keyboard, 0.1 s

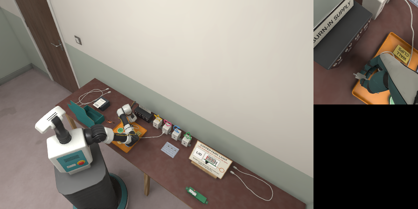R -189 1561 1159, -35 82 45, 74 54 -40, 6, tips 15 38 124, 24 59 126, 6 58 125, -10 43 56, -22 42 51. Base. Camera 1617, 3 76 65, 100 -4 0

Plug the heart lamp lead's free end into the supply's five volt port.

> d1 w2 k1 j1 x6
